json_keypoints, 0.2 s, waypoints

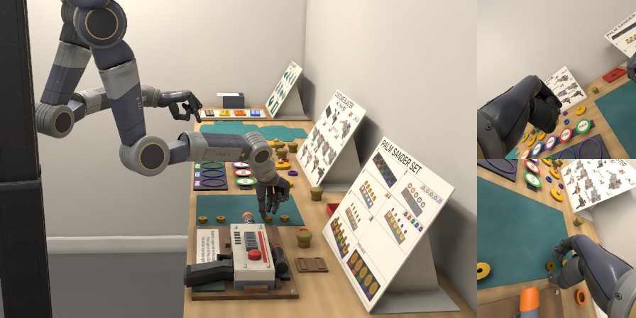R 526 -54 23, 0 0 -100, 71 70 0, 33, tips 15 23 124, 24 71 125, 6 70 125, -10 40 66, -22 39 60. L 410 275 219, 62 -16 -76, -74 20 -65, 0, tips 21 -44 80, 17 -48 125, 6 -44 74, -10 -40 66, -22 -39 59. Base. Camera -35 -1524 614, 30 92 -27, 95 -30 1
{"right": {"points": [525.8, -53.5, 142.5, 507.2, -72.4, 22.5, 544.6, -35.4, 22.5], "thumb": [15.2, 23.0, 123.9], "index": [23.6, 70.8, 125.2], "middle": [6.2, 70.4, 125.3], "ring": [-9.7, 40.0, 66.2], "little": [-21.6, 38.9, 59.9]}, "left": {"points": [335.2, 294.8, 311.0, 402.7, 277.1, 212.9, 417.4, 273.1, 225.8], "thumb": [21.3, -44.2, 80.2], "index": [17.1, -48.3, 124.7], "middle": [6.0, -43.7, 74.3], "ring": [-9.8, -40.1, 65.9], "little": [-22.4, -38.6, 59.5]}, "base": [0.0, 0.0, 0.000]}

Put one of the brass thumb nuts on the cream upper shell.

{"right": {"points": [526.3, -53.2, 127.3, 510.5, -69.4, 7.2, 543.5, -37.0, 7.4], "thumb": [15.2, 26.5, 123.9], "index": [23.6, 66.7, 125.2], "middle": [6.1, 65.9, 125.3], "ring": [-9.7, 40.0, 65.8], "little": [-20.9, 38.9, 59.9]}, "left": {"points": [335.3, 295.2, 310.8, 402.8, 277.5, 212.7, 417.5, 273.5, 225.6], "thumb": [20.9, -44.3, 80.8], "index": [16.7, -48.5, 124.3], "middle": [5.7, -43.7, 75.5], "ring": [-9.8, -40.1, 65.8], "little": [-22.4, -38.7, 59.7]}}
